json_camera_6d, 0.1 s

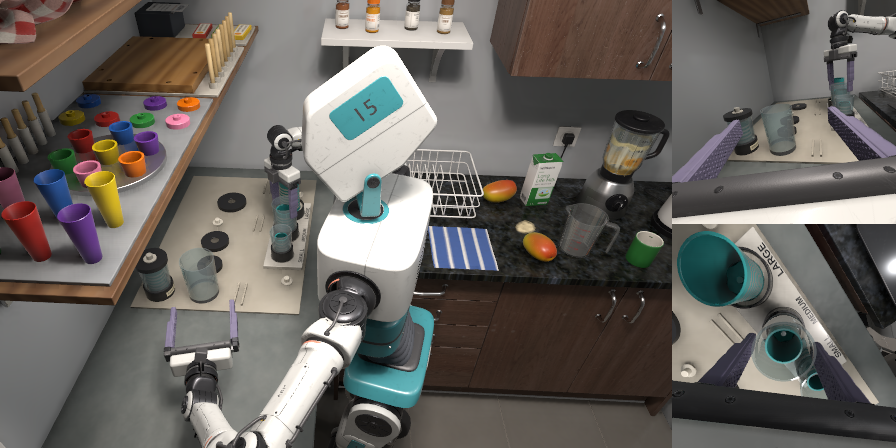R -169 -54 1577, -1 77 64, 66 48 -57, 83. L -325 211 1176, -19 -63 75, 98 -11 15, 128. Base. Camera 1105, 1 -77 -64
{"right": {"position": [-0.169, -0.054, 1.577], "rotation": [0.747, -0.416, 0.518, 0.664, 0.480, -0.573], "gripper": 0.083}, "left": {"position": [-0.325, 0.211, 1.176], "rotation": [0.017, -0.769, -0.639, 0.982, -0.107, 0.155], "gripper": 0.128}, "base": [0.000, 0.000, 0.000]}

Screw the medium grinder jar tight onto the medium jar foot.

{"right": {"position": [-0.169, -0.054, 1.577], "rotation": [0.745, -0.418, 0.520, 0.667, 0.480, -0.570], "gripper": 0.077}, "left": {"position": [-0.326, 0.211, 1.176], "rotation": [0.017, -0.769, -0.639, 0.982, -0.107, 0.155], "gripper": 0.128}, "base": [0.000, 0.000, 0.000]}
